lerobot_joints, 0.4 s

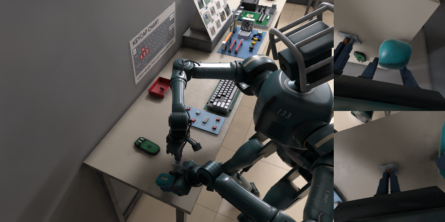R joints 96 21 -92 91 -85 90 -63, 468 -48 38, 1 -1 -100, 73 68 0, 7. L joints 88 42 -87 105 -105 51 -158, 547 61 70, 47 -50 -73, 72 69 -1, 57. Torso joints 259. Base. Camera 691 535 916, -21 -68 -70, -94 33 -3
{"right_j1.pos": 95.8, "right_j2.pos": 21.0, "right_j3.pos": -91.9, "right_j4.pos": 91.0, "right_j5.pos": -85.0, "right_j6.pos": 90.4, "right_j7.pos": -62.9, "right_grip.pos": 6, "left_j1.pos": 88.2, "left_j2.pos": 42.0, "left_j3.pos": -86.5, "left_j4.pos": 104.7, "left_j5.pos": -104.8, "left_j6.pos": 51.2, "left_j7.pos": -158.5, "left_grip.pos": 52, "t1.pos": 259.2, "forward.pos": 0.0, "left.pos": 0.0, "turn_left.pos": 0.0}

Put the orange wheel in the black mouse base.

{"right_j1.pos": 96.5, "right_j2.pos": 21.0, "right_j3.pos": -91.4, "right_j4.pos": 90.7, "right_j5.pos": -84.4, "right_j6.pos": 91.1, "right_j7.pos": -63.1, "right_grip.pos": 0, "left_j1.pos": 88.2, "left_j2.pos": 42.0, "left_j3.pos": -86.5, "left_j4.pos": 104.7, "left_j5.pos": -104.8, "left_j6.pos": 51.2, "left_j7.pos": -158.5, "left_grip.pos": 43, "t1.pos": 259.2, "forward.pos": -0.2, "left.pos": 0.0, "turn_left.pos": 0.0}
